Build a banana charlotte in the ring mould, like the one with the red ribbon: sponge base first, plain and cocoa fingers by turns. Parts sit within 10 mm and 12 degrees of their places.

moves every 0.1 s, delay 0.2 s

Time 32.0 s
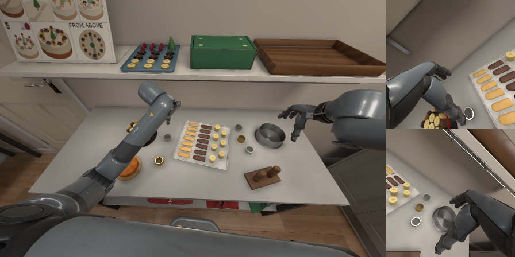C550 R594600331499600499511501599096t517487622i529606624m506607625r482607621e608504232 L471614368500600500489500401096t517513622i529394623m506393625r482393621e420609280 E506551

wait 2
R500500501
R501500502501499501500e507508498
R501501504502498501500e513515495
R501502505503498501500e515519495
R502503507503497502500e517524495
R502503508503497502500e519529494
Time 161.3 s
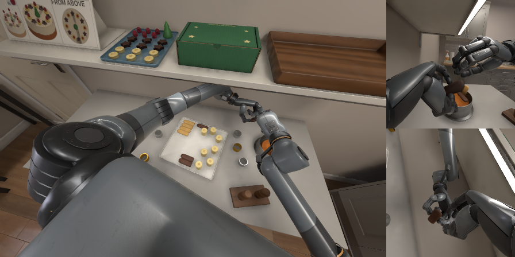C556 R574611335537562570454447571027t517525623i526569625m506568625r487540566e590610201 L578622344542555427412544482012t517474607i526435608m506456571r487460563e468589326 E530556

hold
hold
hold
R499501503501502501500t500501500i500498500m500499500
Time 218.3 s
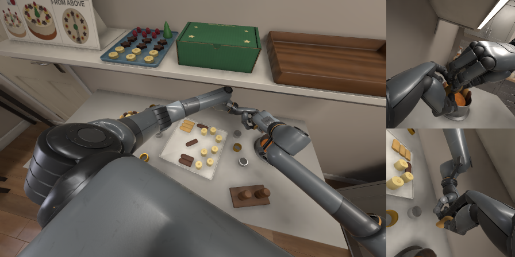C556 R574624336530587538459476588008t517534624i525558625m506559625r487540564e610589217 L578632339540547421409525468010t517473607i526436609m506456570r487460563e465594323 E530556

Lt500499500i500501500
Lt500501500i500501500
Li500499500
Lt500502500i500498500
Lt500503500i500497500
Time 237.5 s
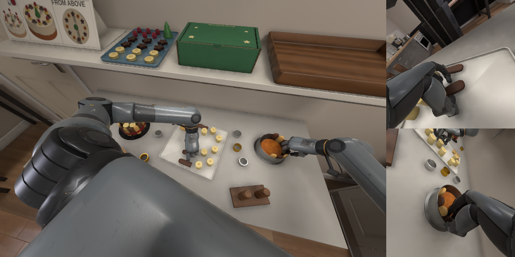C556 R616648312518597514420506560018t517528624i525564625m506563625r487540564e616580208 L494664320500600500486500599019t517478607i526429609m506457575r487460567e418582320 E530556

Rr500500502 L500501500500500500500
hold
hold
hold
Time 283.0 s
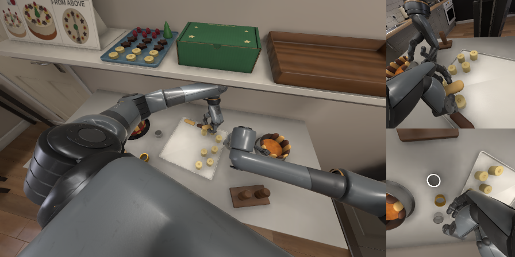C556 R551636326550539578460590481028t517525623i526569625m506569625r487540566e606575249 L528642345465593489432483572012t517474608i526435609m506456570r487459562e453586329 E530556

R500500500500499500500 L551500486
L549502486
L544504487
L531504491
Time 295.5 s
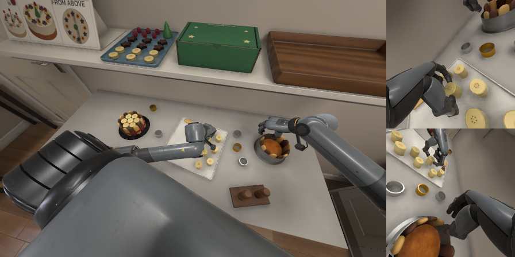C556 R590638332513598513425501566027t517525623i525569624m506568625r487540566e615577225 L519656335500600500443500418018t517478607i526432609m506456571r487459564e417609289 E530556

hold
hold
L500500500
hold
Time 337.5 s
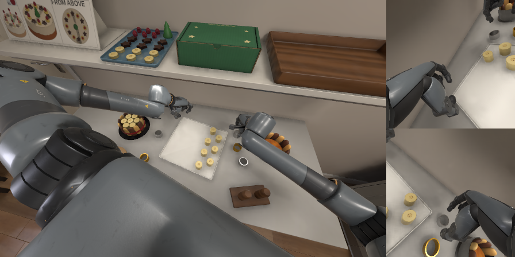C556 R551639338500600500518500598029t517514624i526576625m506544574r487540566e600592240 L485638367500600500428500430019t517478608i526429609m506456575r487460567e398548311 E530556

R468512499e484508511
R478509500e489505508
R488505500e493503504
R495503499e497501501
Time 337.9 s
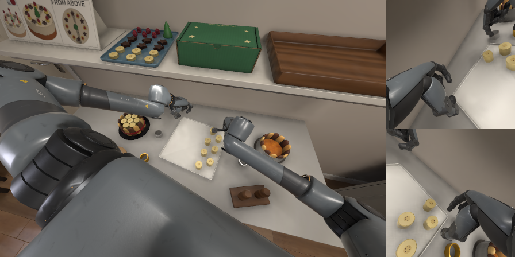C556 R538644338500600500518500598029t517515624i526578625m506544575r487540567e593596245 L485638367500600500428500430019t517478608i526429609m506456575r487460567e398548311 E530556

hold
hold
hold
R499503500
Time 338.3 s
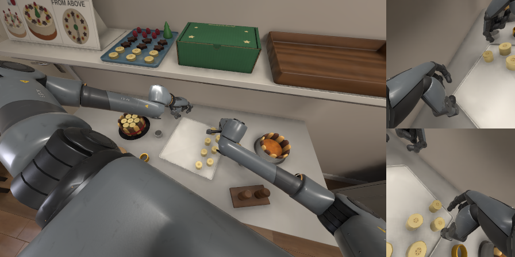C556 R536645338500600500518500598029t517515624i526578625m506544575r487540567e592596246 L485638367500600500428500430019t517478608i526429609m506456575r487460567e397548311 E530556

R499507499
R498511497
R498514497
R499515498
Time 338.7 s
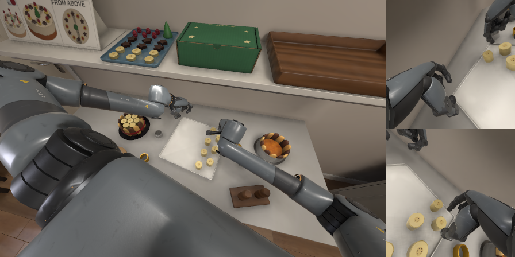C556 R536648338500600500518500598029t517515624i526578625m506544575r487540567e592597245 L485638367500600500428500430019t517478608i526429609m506456575r487460567e398548311 E530556

R499514499
R500512499
R500509500
R500504500
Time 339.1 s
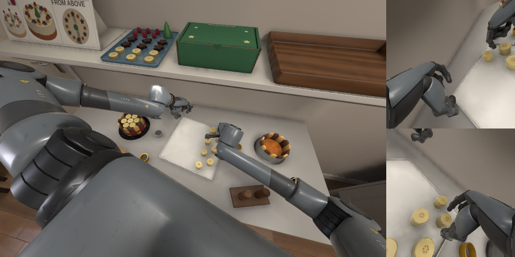C556 R535654337500600500518500598029t517515624i526578625m506544575r487540567e590599244 L485638367500600500428500430019t517478608i526429609m506456575r487460567e398548311 E530556

hold
hold
Rt500505500i500495500
hold
Rt500505500i500494500
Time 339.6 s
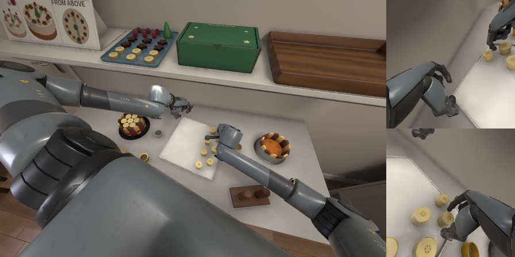C556 R535655337500600500518500598028t517516624i526577625m506544575r487540567e590600244 L485638367500600500428500430019t517478608i526429609m506456575r487460567e398548311 E530556

Rt500504500i500494500
Rt500504500i500494500
Rt499504500i499494500
Rt500501499i500498499
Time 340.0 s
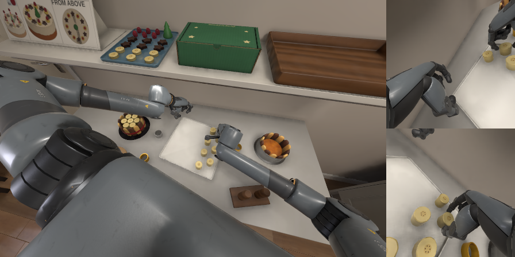C556 R535655337500600500518500598019t517521624i526570625m506544575r487540567e590600244 L485638367500600500428500430019t517478608i526429609m506456575r487460567e398548311 E530556

Rt500502499i500497499m500500498r500500498
Rt501503499m500500497r500500497
Rt501504500i500496500m500500497
Rm500500498r500500498
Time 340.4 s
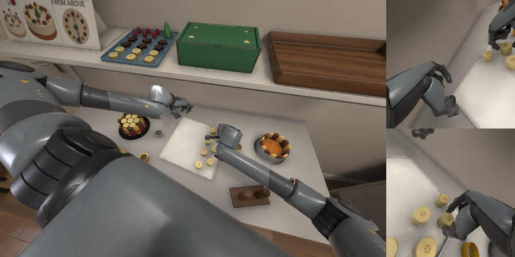C556 R535655337500600500518500598018t517522623i525568625m506544573r487540565e590600244 L485638367500600500428500430019t517478608i526429609m506456575r487460567e398548311 E530556

hold
hold
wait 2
R500498500
R500491500
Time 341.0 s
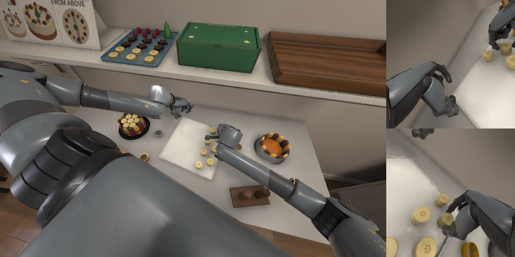C556 R535655337500600500518500598017t517522624i525568625m506544572r487540563e590600244 L485638367500600500428500430019t517478608i526429609m506456575r487460567e398548311 E530556

R500480500
R502474499e509491503
R506474499
R518477497500497500500
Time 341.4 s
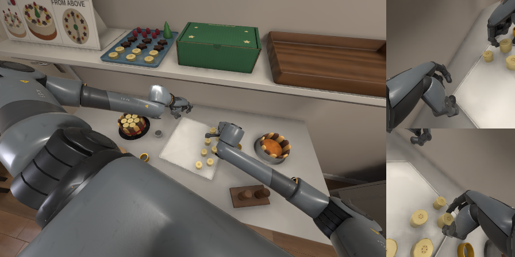C556 R536648337500600500518500598017t517522624i525568626m506544572r487540563e592597244 L485638367500600500428500430019t517478608i526429609m506456575r487460567e398548311 E530556

R535479494500493500500
R550479490500491500500
R559480488500490501500e539470468
R562484488500489501500
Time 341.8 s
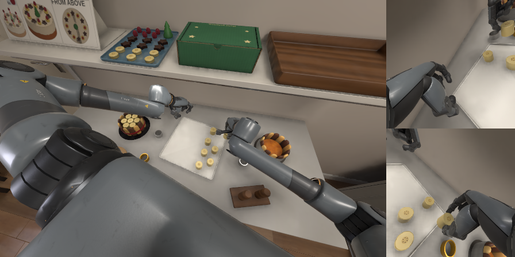C556 R549638334501600500510499600017t517522624i525568626m506544572r487540563e603591237 L485638367501600500428500430019t517478608i526429609m506456575r487460567e398548311 E530556

R563487489500489500500
R563491489499492500500
R562495489499495500500
R561500489
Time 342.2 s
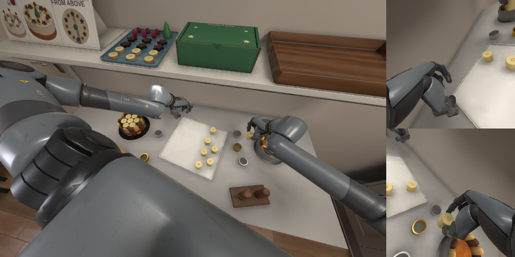C556 R576632329500600500494500600017t517522624i525568626m506544572r487540563e616577223 L485638367500600500428500430019t517478608i526429609m506456575r487460567e397548311 E530556

R559505488
R548506490
R530505494e504488493
R514503498e502493498
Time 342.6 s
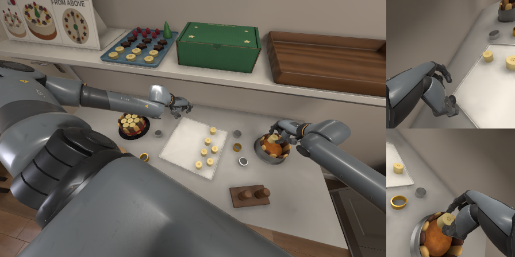C556 R602634324500600500493500600017t517522624i525568626m506544572r487540563e619569213 L485638367500600500428500430019t517478608i526429609m506456575r487460567e397548312 E530556

R504500500
hold
hold
hold
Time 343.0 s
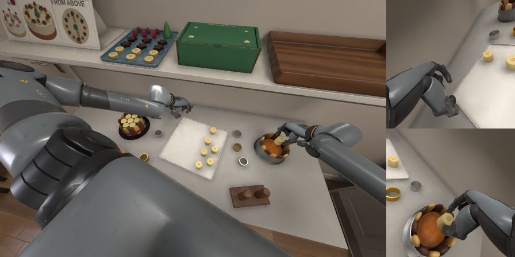C556 R604634324500600500493500600017t517522624i525568626m506544572r487540563e620567213 L485638367500600500428500430019t517478608i526429609m506456575r487460567e398548311 E530556

R499503498501500499500
R498507497
R498512498
R499516500
R500518500
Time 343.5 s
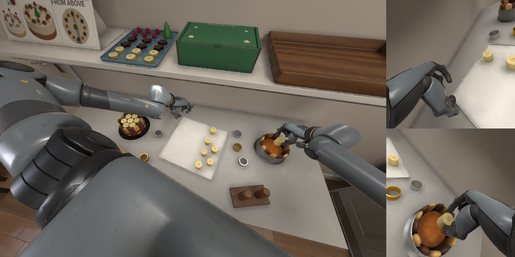C556 R604636323501600501493499600017t517522624i525568626m506544572r487540563e620569212 L485638367500600500428500430019t517478608i526429609m506456575r487460567e397548311 E530556

R500518500
R500516499
R500514499
R500510500
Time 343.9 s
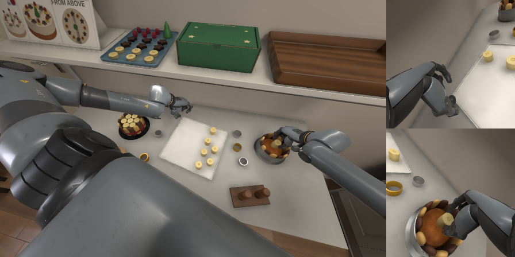C556 R604645323501600501493499600017t517522624i525568626m506544572r487540563e618573213 L485638367500600500428500430019t517478608i526429609m506456575r487460567e397548311 E530556

R500507500
hold
R500501500
hold
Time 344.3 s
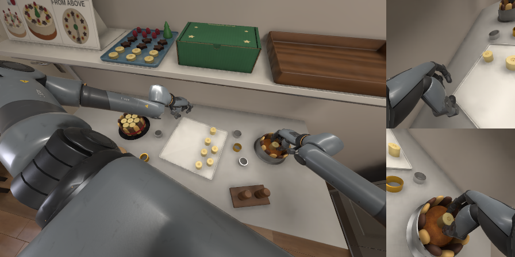C556 R604648323501600501493499600017t517522624i525568626m506544572r487540563e618575213 L485638367500600500428500430019t517478608i526429609m506456575r487460567e397548311 E530556

hold
Rt500502500i500498500
Rt499500500i500499500
Rt500499500i500501500
Rt500498500i500502500
Rt500498500i500503500
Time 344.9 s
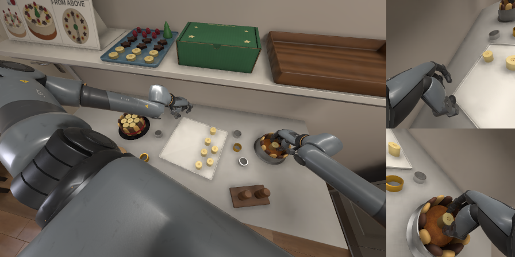C556 R604648323501600501493499600018t516521624i525569626m506544572r487540563e618575213 L485638367500600500428500430019t517478608i526429609m506456575r487460567e397548311 E530556

Rt500497500i500503500
Ri500504500m500500501r500500501
Rt501500500m500500502r500500502
Rt500501500i500501499m500500503r500500502
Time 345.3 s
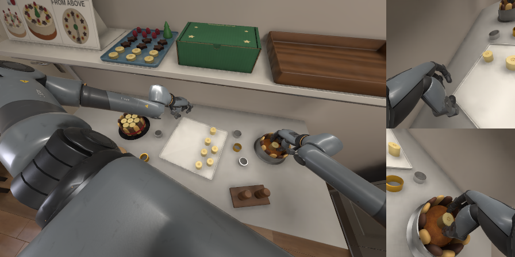C556 R604648323501600501493499600023t516518624i526572626m506544572r487540564e618575213 L485638367500600500428500430019t517478608i526429609m506456575r487460567e397548311 E530556

Rr500500502
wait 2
R499497500
R499492500
R500485500
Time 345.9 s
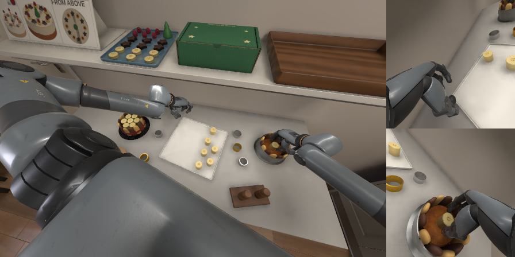C556 R604648323501600501493499600023t517519624i526573625m506544575r487540566e618574213 L485638367500600500428500430019t517478608i526429609m506456575r487460567e397548311 E530556

R500479500
R495480499500502500500
R484487499500507500500
R468492498499515500500
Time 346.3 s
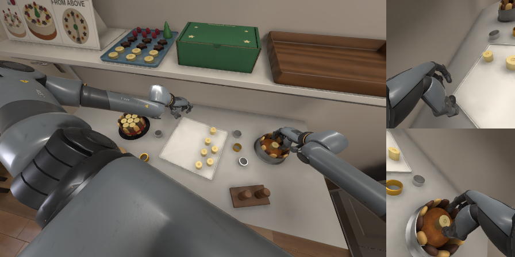C556 R603640323501600501494499600023t517519624i526573625m506544575r487540566e619571212 L485638367500600500428500430019t517478608i526429609m506456575r487460567e397548311 E530556

R451493498499523501500
R441493498500529500500e483535517
R437495498501531500500e477538527
R435498497501530500500
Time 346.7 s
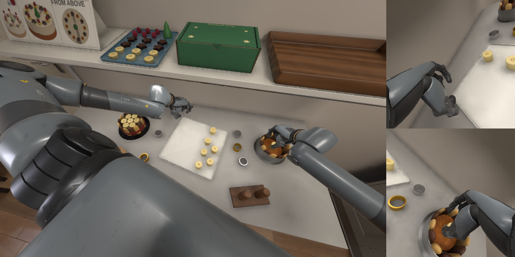C556 R587637322500600500520500598023t516519624i526573625m506544575r487540566e614582215 L485638367500600500428500430019t517478608i526429609m506456575r487460567e397548312 E530556

R435502497500528500500
R435507497499521500500
R435511497499512500500e460525535
R436514497500505500500e462518530
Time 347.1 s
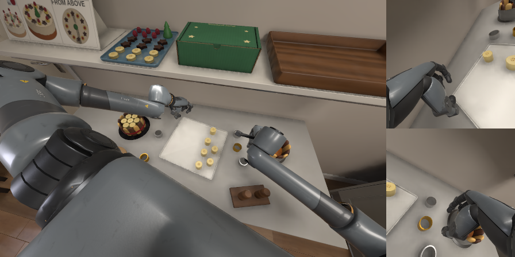C556 R560637321500600501559500581023t516519624i526573625m506544575r487540566e599599231 L485638367500600500428500430019t517478608i526429609m506456575r487460567e397548311 E530556

R440516496e463515524
R451515497500500500500e469511517
R469511498
R486506499
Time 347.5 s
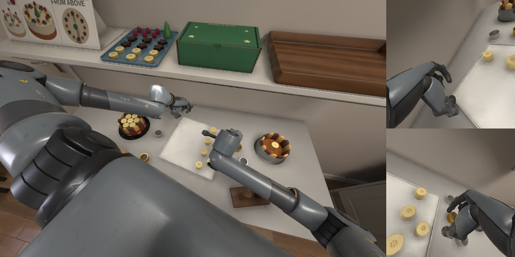C556 R532643320500600501565500576022t516519624i526573625m506544575r487540566e584605241 L485638367500600500428500430019t517478608i526429609m506456575r487460567e398548311 E530556

R496502499
hold
hold
hold
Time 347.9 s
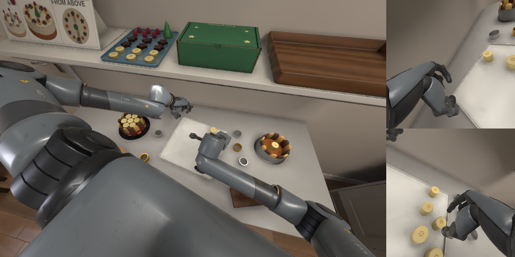C556 R528645320500600500565500576022t516519624i526573625m506544575r487540566e581606242 L485638367500600500428500430019t517478608i526429609m506456575r487460567e397548311 E530556

hold
R500506500t500496500i500504500
R501513500
R501516500
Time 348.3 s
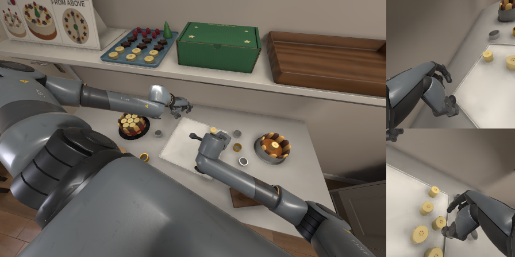C556 R528645320500600500565500576023t516519624i526573625m506544575r487540566e581606242 L485638367500600500428500430019t517478608i526429609m506456575r487460567e398548311 E530556

R500516499
R500514499
R500512500
R500507500
